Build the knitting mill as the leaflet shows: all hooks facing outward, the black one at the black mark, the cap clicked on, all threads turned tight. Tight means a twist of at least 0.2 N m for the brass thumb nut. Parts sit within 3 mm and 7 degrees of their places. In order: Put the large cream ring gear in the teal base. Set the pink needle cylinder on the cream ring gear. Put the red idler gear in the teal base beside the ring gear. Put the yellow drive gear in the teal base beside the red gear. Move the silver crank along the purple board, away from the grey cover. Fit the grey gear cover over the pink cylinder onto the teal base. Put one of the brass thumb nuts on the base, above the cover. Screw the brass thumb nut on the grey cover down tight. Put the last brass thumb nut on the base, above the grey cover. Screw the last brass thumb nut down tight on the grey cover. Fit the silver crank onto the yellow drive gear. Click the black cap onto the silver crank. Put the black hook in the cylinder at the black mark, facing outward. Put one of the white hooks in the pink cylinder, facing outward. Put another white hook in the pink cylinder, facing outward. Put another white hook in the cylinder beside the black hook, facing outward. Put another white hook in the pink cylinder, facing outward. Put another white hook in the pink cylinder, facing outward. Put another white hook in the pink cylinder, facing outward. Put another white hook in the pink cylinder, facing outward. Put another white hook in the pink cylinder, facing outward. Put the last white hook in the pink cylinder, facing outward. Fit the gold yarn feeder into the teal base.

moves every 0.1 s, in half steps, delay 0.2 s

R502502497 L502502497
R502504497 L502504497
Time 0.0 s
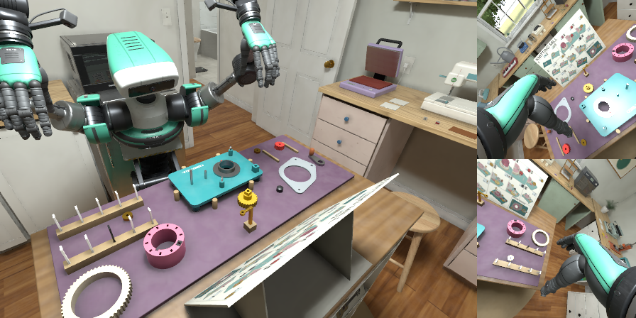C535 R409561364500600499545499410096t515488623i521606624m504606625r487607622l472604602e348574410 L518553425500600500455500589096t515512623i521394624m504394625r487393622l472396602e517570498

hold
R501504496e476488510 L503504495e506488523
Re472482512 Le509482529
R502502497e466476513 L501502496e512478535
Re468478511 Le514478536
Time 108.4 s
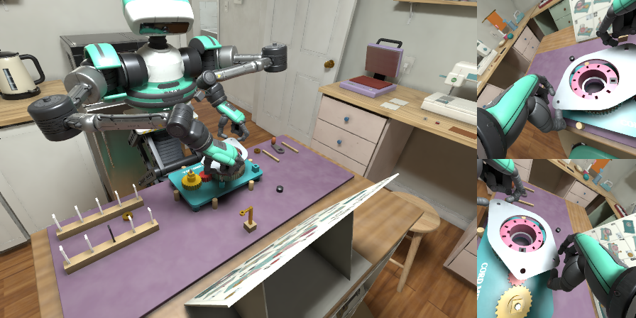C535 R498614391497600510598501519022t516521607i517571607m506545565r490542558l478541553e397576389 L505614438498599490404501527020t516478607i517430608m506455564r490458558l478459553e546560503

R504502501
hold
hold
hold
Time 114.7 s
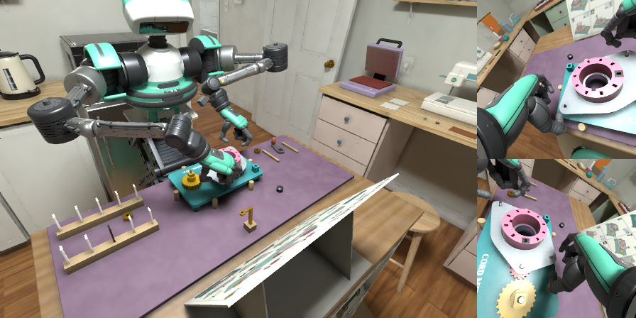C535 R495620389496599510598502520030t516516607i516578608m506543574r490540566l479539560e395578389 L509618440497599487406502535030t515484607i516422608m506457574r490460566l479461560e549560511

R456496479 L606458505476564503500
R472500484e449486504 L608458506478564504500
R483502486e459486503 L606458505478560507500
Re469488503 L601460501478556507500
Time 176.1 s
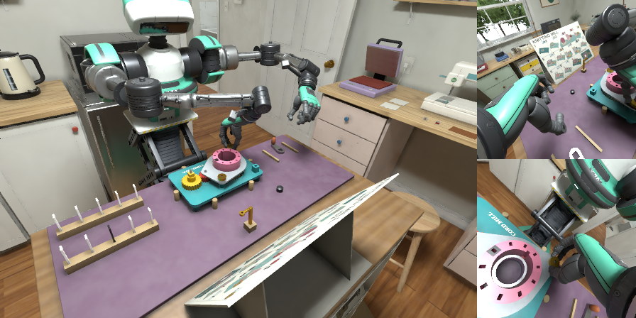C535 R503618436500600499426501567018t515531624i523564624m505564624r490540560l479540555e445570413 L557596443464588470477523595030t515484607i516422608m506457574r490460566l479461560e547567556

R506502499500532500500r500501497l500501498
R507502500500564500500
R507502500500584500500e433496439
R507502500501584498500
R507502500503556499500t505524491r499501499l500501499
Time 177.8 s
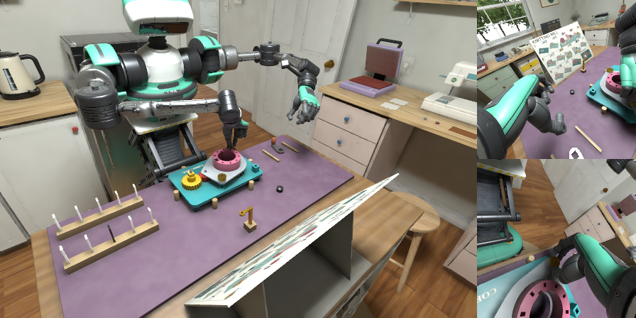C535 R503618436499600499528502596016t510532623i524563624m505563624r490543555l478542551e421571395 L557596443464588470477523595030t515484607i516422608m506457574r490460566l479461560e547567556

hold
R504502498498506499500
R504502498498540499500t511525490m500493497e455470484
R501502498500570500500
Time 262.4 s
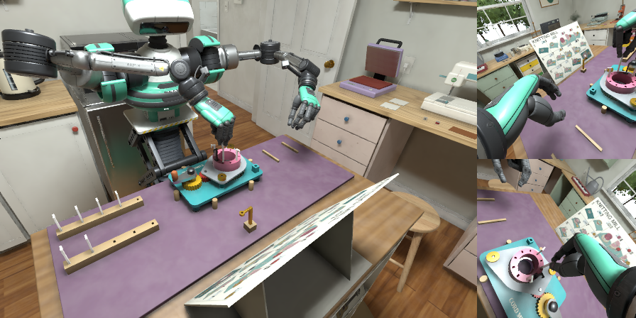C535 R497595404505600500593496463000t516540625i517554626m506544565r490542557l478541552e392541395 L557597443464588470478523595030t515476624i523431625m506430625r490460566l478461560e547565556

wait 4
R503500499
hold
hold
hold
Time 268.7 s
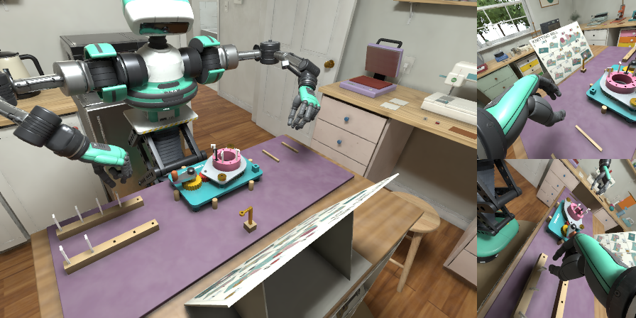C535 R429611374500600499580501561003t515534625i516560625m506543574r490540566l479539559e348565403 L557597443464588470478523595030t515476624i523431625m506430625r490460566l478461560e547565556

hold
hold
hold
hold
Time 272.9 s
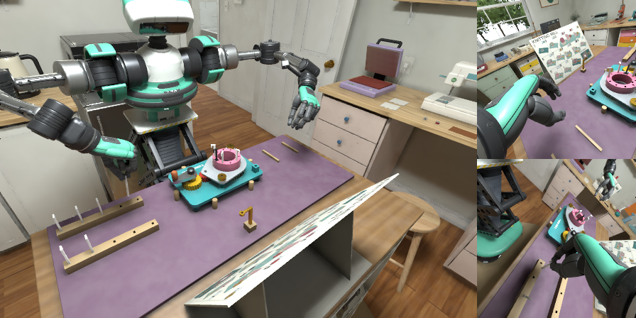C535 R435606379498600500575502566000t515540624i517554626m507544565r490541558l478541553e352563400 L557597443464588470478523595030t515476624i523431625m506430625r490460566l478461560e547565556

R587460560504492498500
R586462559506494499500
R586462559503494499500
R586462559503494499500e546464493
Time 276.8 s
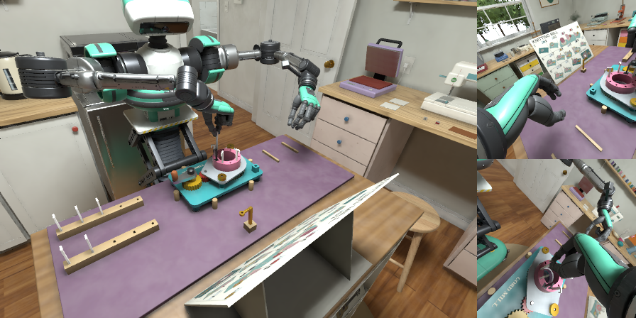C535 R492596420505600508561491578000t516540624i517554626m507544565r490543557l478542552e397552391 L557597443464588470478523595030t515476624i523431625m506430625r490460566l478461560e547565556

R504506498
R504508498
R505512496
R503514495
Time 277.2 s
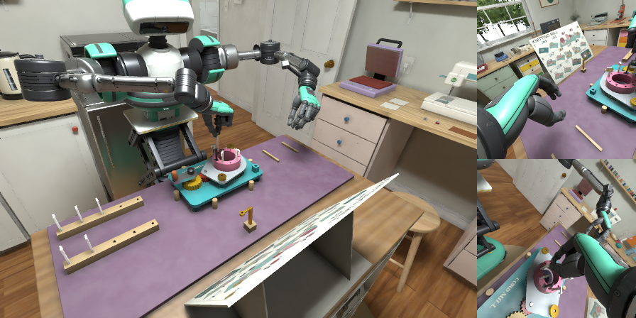C535 R492596420506599509561489579000t516540624i517554626m507544565r490543557l478542552e397553391 L557597443464588470478523595030t515476624i523431625m506430625r490460566l478461560e547565556

hold
R502504497t501508498
hold
hold
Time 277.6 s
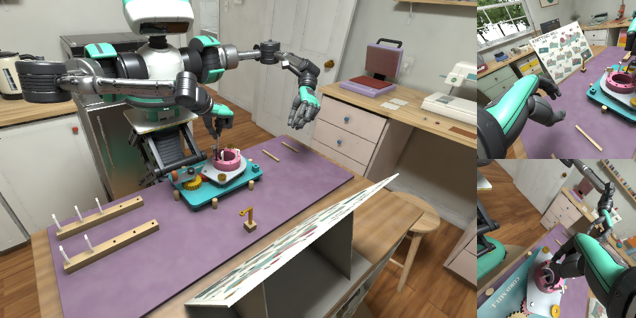C535 R492598420506599509561489579000t516540624i517554626m507544565r490543557l478542552e397554391 L557597443464588470478523595030t515476624i523431625m506430625r490460566l478461560e547565556

hold
R502510497
R502518497e480490501
R503528495e480490501
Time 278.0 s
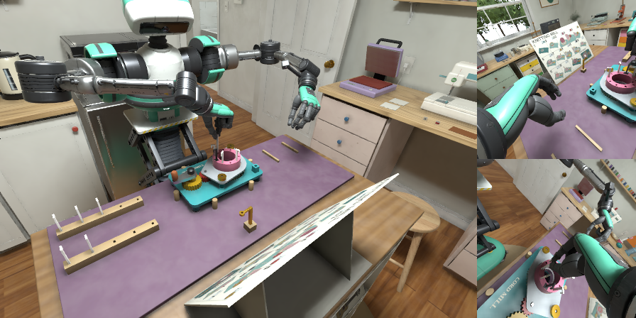C535 R492598420506599509561489579000t516540625i517554626m507544565r490543557l478542552e397554391 L557597443464588470478523595030t515476624i523431625m506430625r490460566l478461560e547565556

R503530495
R502526497
R502518497
hold
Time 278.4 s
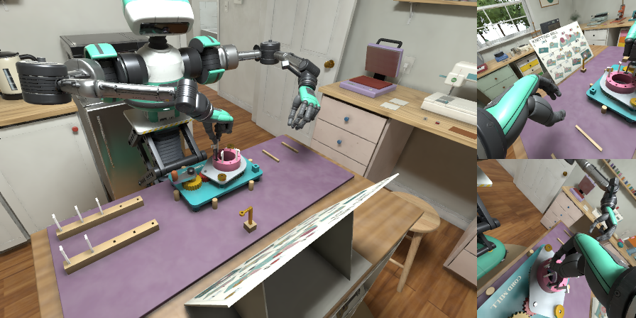C535 R492603420506599509561489579000t516540625i517554626m507544565r490543557l478542552e397555390 L557597443464588470478523595030t515476624i523431625m506430625r490460566l478461560e547565556

hold
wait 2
Rt500505499i500495499
Rt500501500i500499500
Rt500499500i500501500
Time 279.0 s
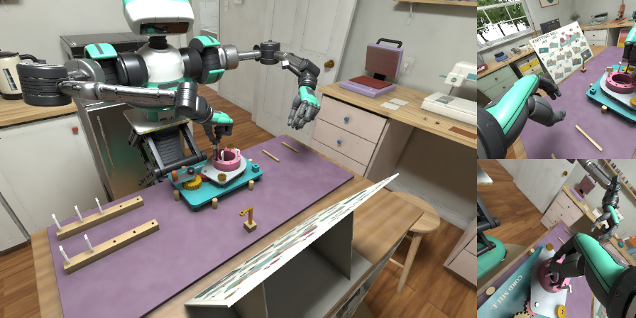C535 R492604420506599509561489579000t516540625i517554626m507544565r490543557l478542552e397555390 L557597443464588470478523595030t515476624i523431625m506430625r490460566l478461560e547565556

Rt500498500
Rt501498500i500503500
Rt501498500i500505500
Rt500495499i499509499m500499503r500499502l500499502
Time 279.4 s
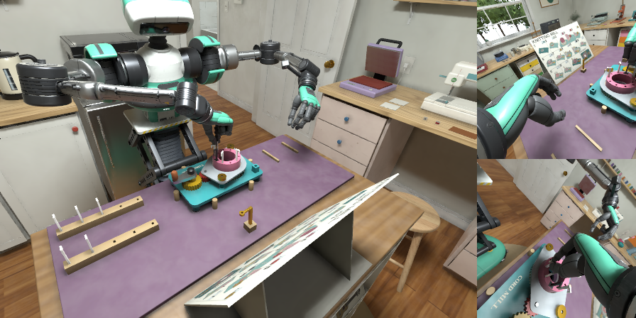C535 R492604420506599509561489579000t515538625i517554626m507544565r490543557l478542552e397555390 L557597443464588470478523595030t515476624i523431625m506430625r490460566l478461560e547565556

Ri498511498m500500506r500498504l500498504
Rt499498500i498506498m500499507r500499503l500500503
Rt499500500i499501500m500500505r500497504l501499504
R504498498m500499503r500498503l501499504
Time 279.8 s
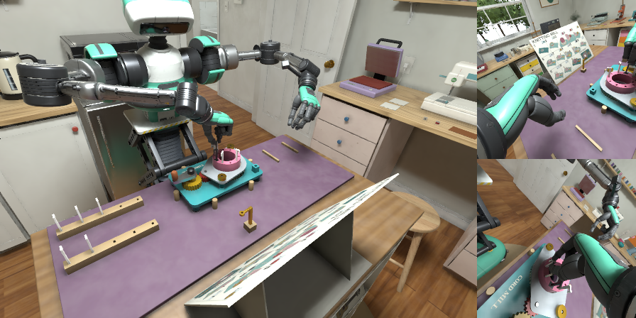C535 R492604420506599509561489579003t516534624i516559626m507544567r490542559l478541554e397555390 L557597443464588470478523595030t515476624i523431625m506430625r490460566l478461560e547565556

R504488498m500500502r500498503
R499476494m500500502r500500502
R487466487499502502500i500499500l500500501
R470468472499504502500r500501501
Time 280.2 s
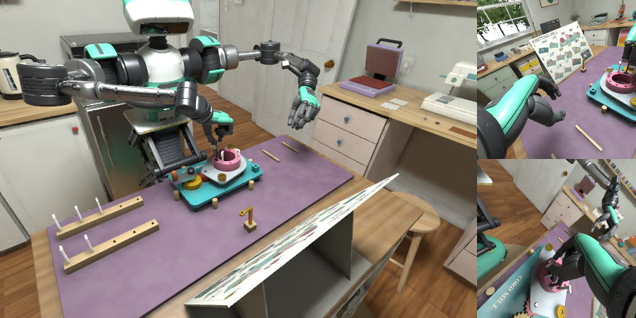C535 R492603420506599509561489579003t515534624i515561626m507543573r490539563l479539558e397555390 L557597443464588470478523595030t515476624i523431625m506430625r490460566l478461560e547565556

R447480457499506502500r500501501e426482505
R430500443499506502500e408490507
R420512436498508503500r500501501
R417520433498508503500
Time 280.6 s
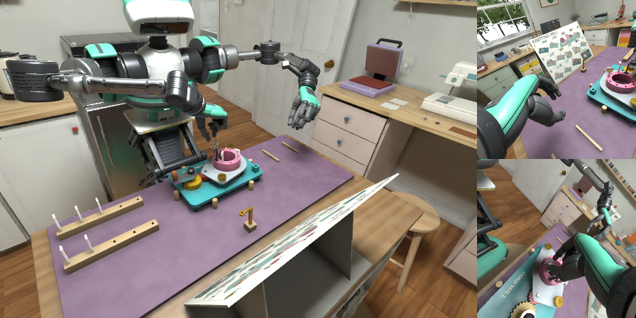C535 R486597416506599508563490577003t515534624i516560626m507543574r491540565l479539559e390553391 L557597443464588470478523595030t515476624i523431625m506430625r490460566l478461560e547565556

R415518432497508505500
R415520432497506505500
R415520432497506505500e408516529
R417520433496508502500e414514531
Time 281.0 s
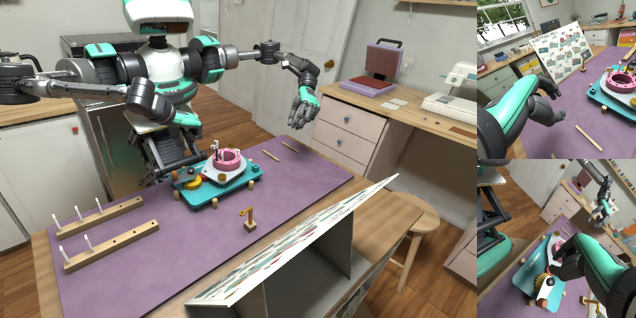C535 R469600403505600506567492574003t515534624i516560626m507543574r491540566l479539559e374556392 L557597443464588470478523595030t515476624i523431625m506430625r490460566l478461560e547565556

R418518432495508504500e414516533
R415522432497508505500e420520535
R417520431497508505500e426522537
R417518431498508503500e431520537
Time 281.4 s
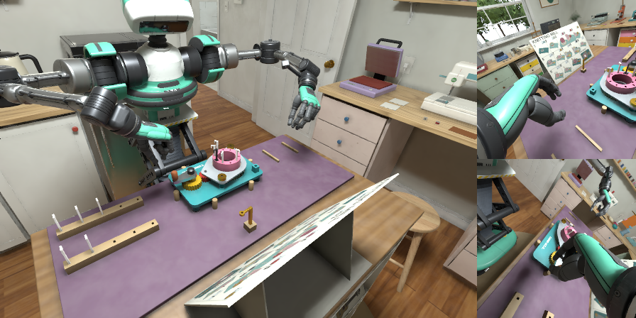C535 R451603390503600503571495570003t515534624i516560626m507543574r491540566l479539559e361560396 L557597443464588470478523595030t515476624i523431625m506430625r490460566l478461560e547564556

R415520432497508505500e438520537
R417518433497506505500e445518535
R424518438497506505500e453516533
R437520447498506503500
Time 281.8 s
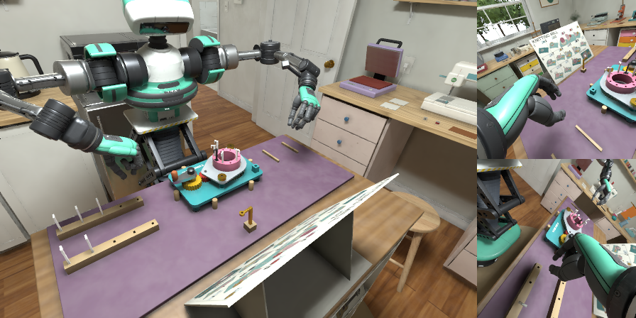C535 R433607377501600501575498566003t515534624i516560626m507543574r491540566l479539559e352563401 L557597443464588470478523595030t515476624i523431625m506430625r490460566l478461560e547565556

R453524458
R470526472501502503500
R489524485
R498520492
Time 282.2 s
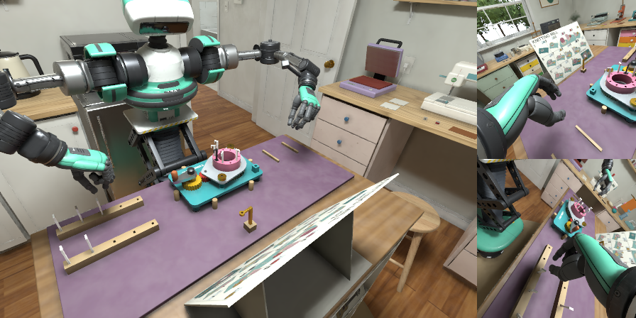C535 R420610367500600500578501563003t515534624i516560626m507543574r491540566l479539559e347565403 L557597443464588470478523595030t515476624i523431625m506430625r490460566l478461560e547565556

hold
R502504497
hold
hold
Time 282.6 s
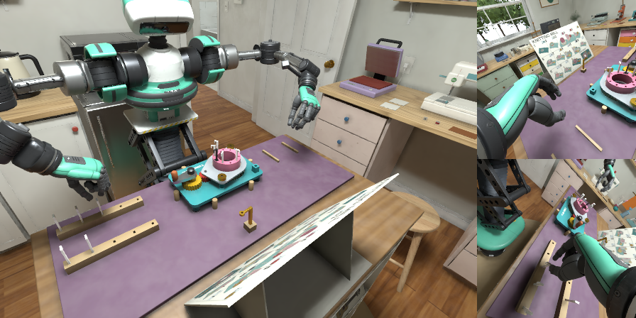C535 R418614366499600500578501563003t515534624i516560626m507543574r491540566l479539559e347566403 L557597443464588470478523595030t515476624i523431625m506430625r490460566l478461560e547565556

hold
hold
hold
hold
hold
R501504496
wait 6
R501508496
R501516496500498500500
R498524496498496499500
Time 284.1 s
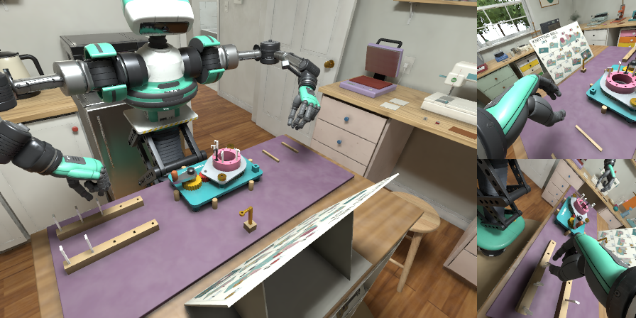C535 R418614366499600500578501563003t515534624i516560626m507543574r491540566l479539559e347566403 L557597443464588470478523595030t515476624i523431625m506430625r490460566l478461560e547565556

R498526496
R501522496
R501516496
hold
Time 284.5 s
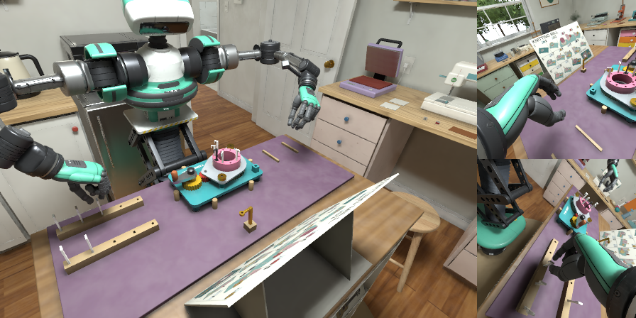C535 R417617366499600499577501564003t515534624i516560626m507543574r491540566l479539559e347566403 L557597443464588470478523595030t515476624i523431625m506430625r490460566l478461560e547565556

hold
R502504497
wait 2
Rt500505500i501494500
hold
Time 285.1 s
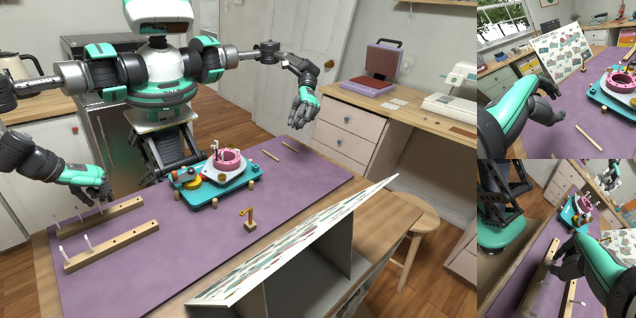C535 R417619366499600499577501564003t515534624i516560626m507543574r491540566l479539559e347567403 L557597443464588470478523595030t515476624i523431625m506430625r490460566l478461560e547565556

Rt500505500i501493500
Rt500505500i500494499
Rt500502499i500496499
Rt501507497i501493497m500500498r499500498l500500499
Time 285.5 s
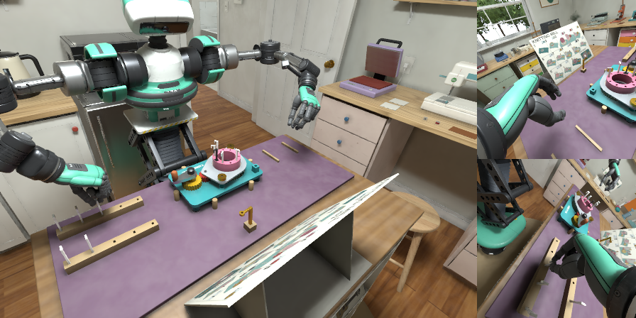C535 R417619366499600499577501564000t515538625i516555626m507543574r491540566l479539559e347567403 L557597443464588470478523595030t515476624i523431625m506430625r490460566l478461560e547565556

Rt501508497i501492497m500500497r499500497l501500497
Rt501509497i501491497m500500497
Rm500500497r500500497
R501500496t501508498m500500497r500500497l501500498
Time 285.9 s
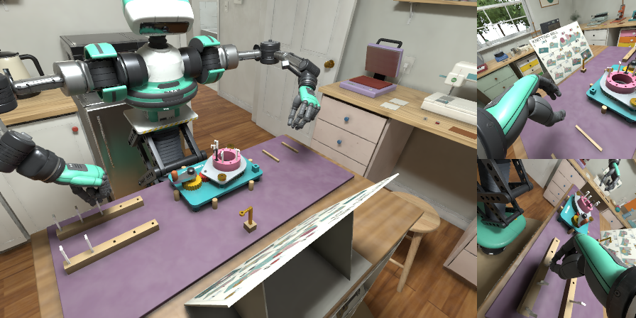C535 R417619366499600499577501564000t515539624i516553626m507543572r490540564l479539558e347567403 L557597443464588470478523595030t515476624i523431625m506430625r490460566l478461560e547565556

R501490496m500500497l500500498
R503478495m500500497r500500497l500500498
R510462500m500500497l500501498
R519450508500502500500
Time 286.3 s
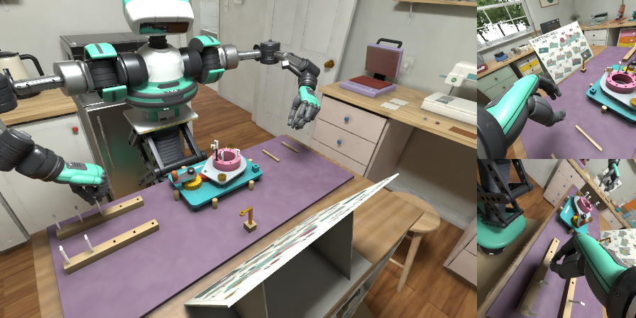C535 R417618366499600499577501564000t515539624i516553626m507543568r490540561l479539555e347567403 L557597443464588470478523595030t515476624i523431625m506430625r490460566l478461560e547565556

R544452528502506501500m500501498r500501498l500501498
R568460546503512499500
R586464559503514499500
R592464563503514499500m500500499r500502499l500501499e494486505
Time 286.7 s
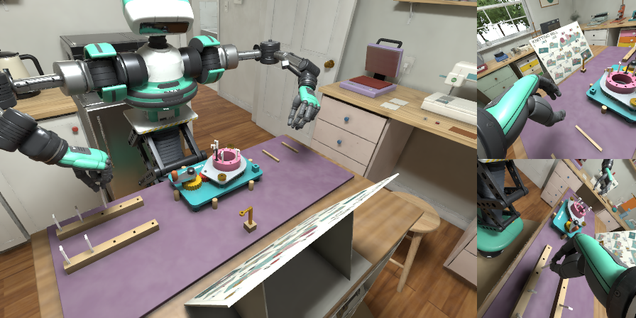C535 R423608369499600499579501562000t515539625i516553626m507544566r490541558l478540553e348565403 L557597443464588470478523595030t515476624i523431625m506430625r490460566l478461560e547565556

R594464564503514499500e501480503 Le490498529
R593464566502516497500e506478499 Le490500529
R593468566504516498500e511478498
R594464564504516498500
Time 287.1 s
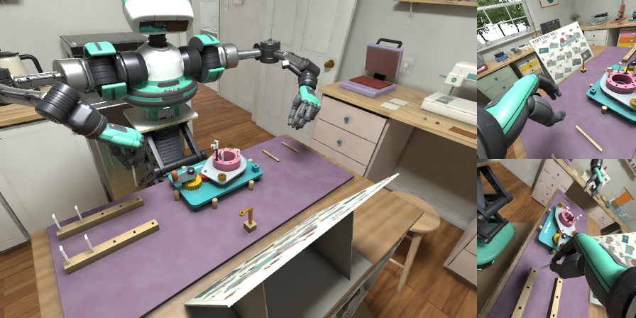C535 R441600383499600500584501554000t515539625i516553626m507544565r490542557l478541552e351562401 L557597443464588470478523595030t515476624i523431625m506430625r490460566l478461560e547564556

R594464564504516498500
R593462566502516497500
R593464566502516497500
R593464566501514498500e544450496
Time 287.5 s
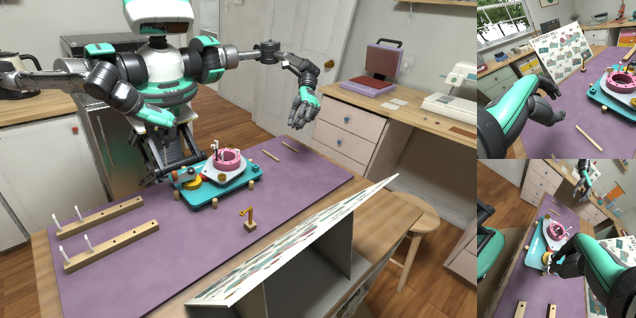C535 R460593396500600502590499544000t515539625i516553626m507544564r490543557l478542552e360556397 L557597443464588470478523595030t515476624i523431625m506430625r490460566l478461560e547565556

R593464566501514498500
R594466564502516497500
R594478564502516497500
R592492563502516497500e561446513
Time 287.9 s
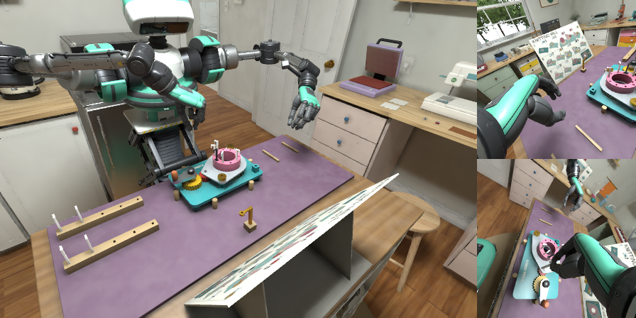C535 R478585410501600502594499534000t515539625i516553626m507544564r490543557l478542552e373547394 L557597443464588470478523595030t515476624i523431625m506430625r490460566l478461560e547565556

R574522551501512498500
R551548532501508498500
R527560514
R514552505501502498500
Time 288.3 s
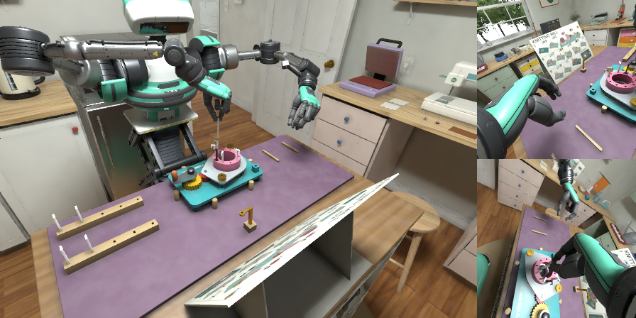C535 R494585422502600503597497525000t515539625i516553626m507544564r490543557l478542552e389539395 L557597443464588470478523595030t515476624i523431625m506430625r490460566l478461560e547565556

R506536499
R504524498
R502514497
R503510495
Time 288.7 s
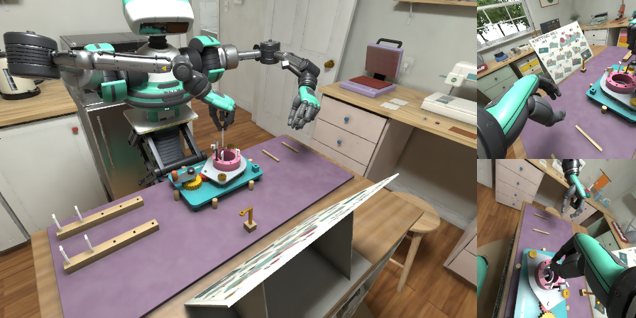C535 R496594424503600503597497524000t515539625i516553626m507544564r490543557l478542552e393541394 L557597443464588470478523595030t515476624i523431625m506430625r490460566l478461560e547565556

R503504495498502499500
hold
R502500497500500500500
hold
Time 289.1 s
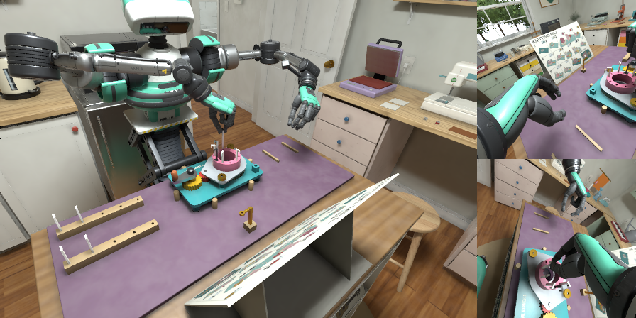C535 R497595424503600503597496523000t515539625i516553626m507544564r490543557l478542552e393542394 L557597443464588470478523595030t515476624i523431625m506430625r490460566l478461560e547565556

hold
R504502498
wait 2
R502502497
hold
